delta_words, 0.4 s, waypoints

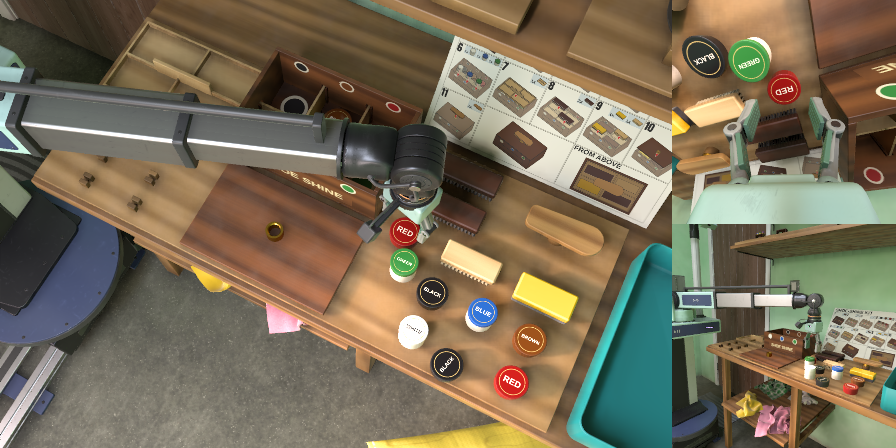R 88 1149 446, -1 100 0, -73 0 68, 61. Base. Camera 1236, -2 93 36, 100 2 0

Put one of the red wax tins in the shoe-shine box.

R left 1 down 56 tipaway 0
